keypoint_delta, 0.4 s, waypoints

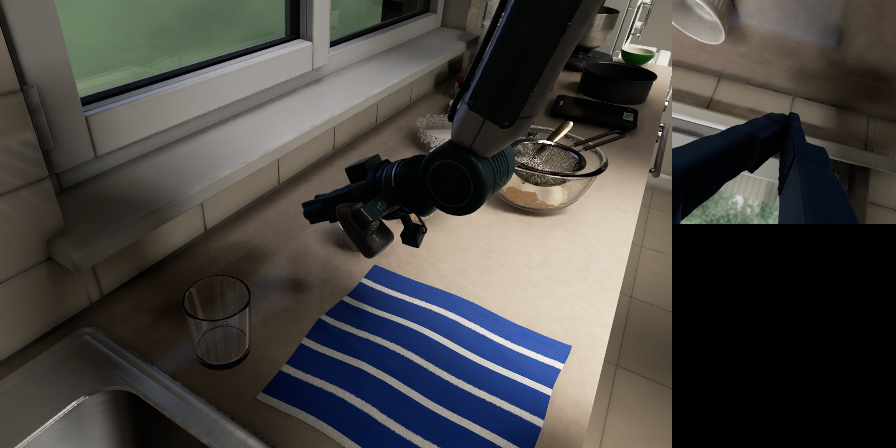R -13 371 579, -64 56 53, -63 1 -77, 0. Camera 1407, 2 56 83, 100 -4 0

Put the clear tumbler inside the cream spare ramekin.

R489498458512502518474503459
